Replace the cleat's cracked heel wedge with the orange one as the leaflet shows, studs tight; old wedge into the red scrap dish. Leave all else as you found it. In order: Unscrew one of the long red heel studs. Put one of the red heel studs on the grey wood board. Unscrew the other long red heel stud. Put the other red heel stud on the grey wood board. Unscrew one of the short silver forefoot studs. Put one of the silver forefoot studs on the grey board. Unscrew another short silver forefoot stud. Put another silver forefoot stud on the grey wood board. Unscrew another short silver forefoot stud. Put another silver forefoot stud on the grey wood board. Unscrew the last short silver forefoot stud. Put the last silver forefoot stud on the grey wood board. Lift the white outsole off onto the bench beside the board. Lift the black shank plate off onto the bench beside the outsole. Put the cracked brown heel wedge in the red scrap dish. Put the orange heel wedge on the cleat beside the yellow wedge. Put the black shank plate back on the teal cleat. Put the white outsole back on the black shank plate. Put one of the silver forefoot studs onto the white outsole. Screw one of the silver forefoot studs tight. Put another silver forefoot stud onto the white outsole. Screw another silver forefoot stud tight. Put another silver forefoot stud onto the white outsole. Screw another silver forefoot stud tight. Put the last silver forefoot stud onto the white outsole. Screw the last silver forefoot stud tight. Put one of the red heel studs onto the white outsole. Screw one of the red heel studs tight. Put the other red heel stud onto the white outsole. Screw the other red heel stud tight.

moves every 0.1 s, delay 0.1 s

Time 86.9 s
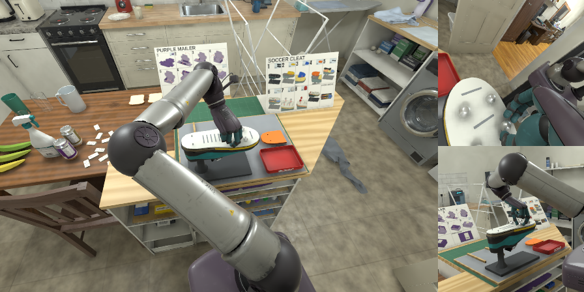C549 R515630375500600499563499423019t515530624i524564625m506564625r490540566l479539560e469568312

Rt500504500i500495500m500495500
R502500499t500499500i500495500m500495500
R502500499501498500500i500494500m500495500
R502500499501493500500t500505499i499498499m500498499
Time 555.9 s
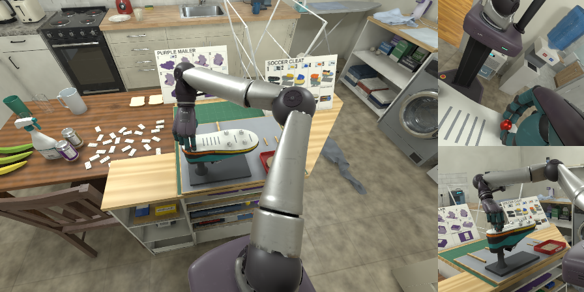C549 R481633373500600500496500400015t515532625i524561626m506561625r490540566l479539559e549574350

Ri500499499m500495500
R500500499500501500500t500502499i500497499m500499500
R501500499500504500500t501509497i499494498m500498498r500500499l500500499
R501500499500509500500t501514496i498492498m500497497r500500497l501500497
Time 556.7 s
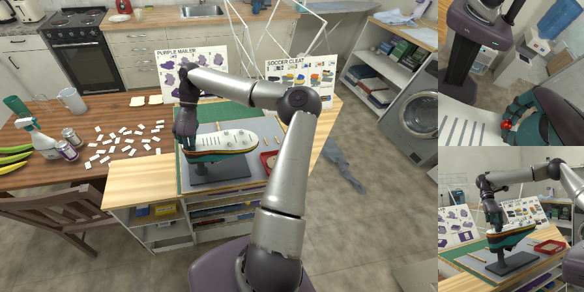C549 R481634372501600500475500403010t514534624i524559626m507558625r491540563l479539557e553572348

R501499499500569501500t503513496i499492497r500500497l500500498
R501499499500570501500t504515495i498492497m499494497r499500497l500500498
R501499499500570501500t504516495i498491497m500494497l500501498
R500499499500570501500t505516495r500501498l500501498
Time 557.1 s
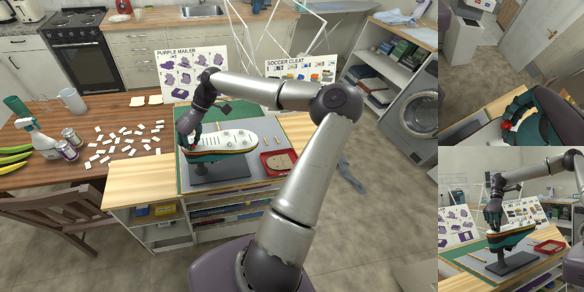C549 R481634373501600500416501445009t513534624i525558625m506557625r491540559l479539554e566563335

R500500499501571501500r500501498l500501498
R500500498501571501500
R501500498501566500500
R501500498501556500500r500502499l500501499
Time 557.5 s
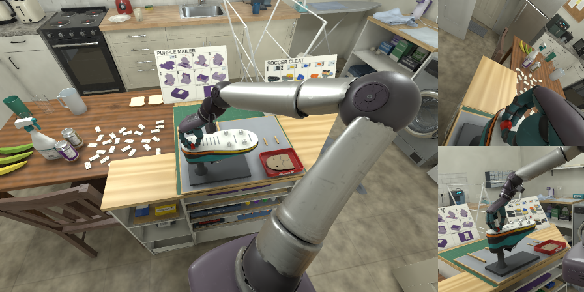C549 R480634373501600499402501521009t514534624i525558625m506557624r490541557l479540552e564544314

R500500498501546500500
R500500498501540500500
R500500498501536500500
R500499498501533500500
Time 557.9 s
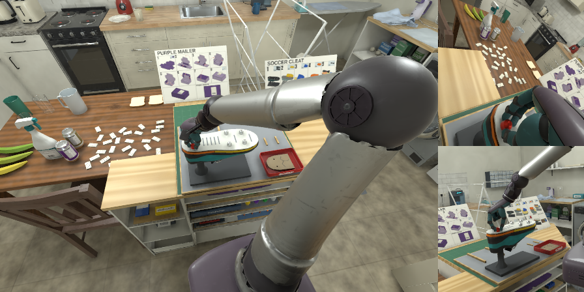C549 R481634373501600499430501571009t513534624i525558625m506557624r490542556l478541551e544532297

R500499498501531500500
R500499498501530500500t506517495m500495498r499501500
R500499498501530500500
R500500498501533499500
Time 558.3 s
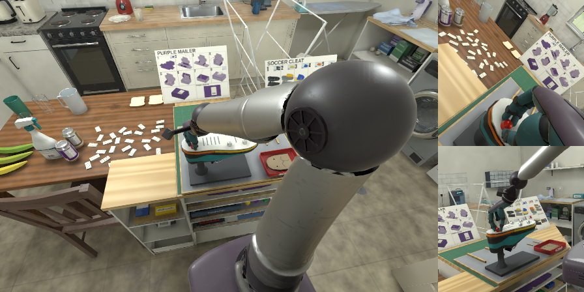C549 R481634373500600499460501591009t514534624i525558625m506557624r490543556l478541551e532529289

R499500499501538499500
R499500499501542499500i497489497
R499500500501549499500
R499500500501557499500
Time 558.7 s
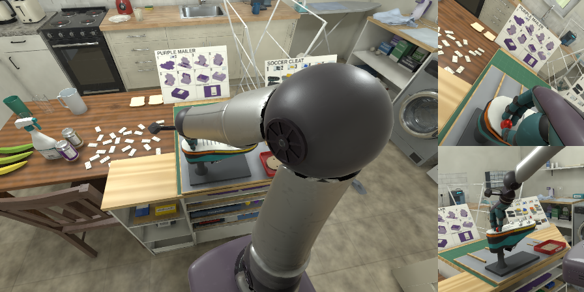C549 R481634373500600499499501600009t514535624i525559626m506558625r490543556l478541551e527529288

R499500500501564499500e470511537
R499500500501568499500
R500500500501570499500
R500500499500571499500t507517494i497490496
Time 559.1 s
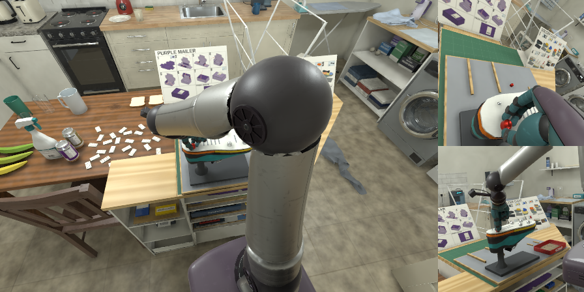C549 R481634373499600500561501579009t514534624i524558626m506557625r490543556l478541551e519532298

R500500499499571499500
R499500500499571499500
R500500500499570499500e475528540
R500500500499570499500
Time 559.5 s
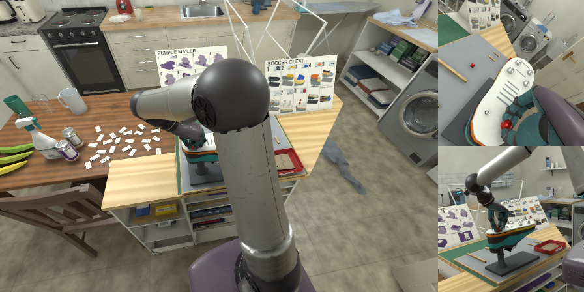C549 R481634373499600501600501502009t514534624i524559626m506558625r490543556l478541551e506541313

R500500500499557499500
R500500499499536499500
R501500499
Rt510516495
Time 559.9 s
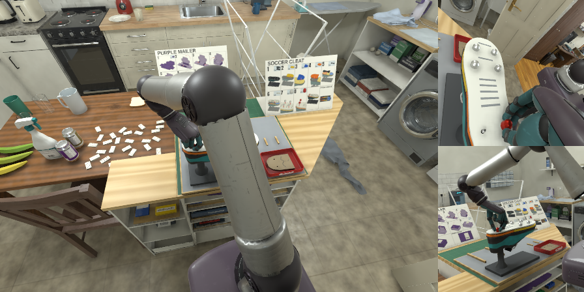C549 R481634373501600501584500447009t512535624i524559626m506558625r490543556l478541551e503547320

hold
hold
Rt507511497i498492497m500495498
R501499499t502503499i500498499m500499499
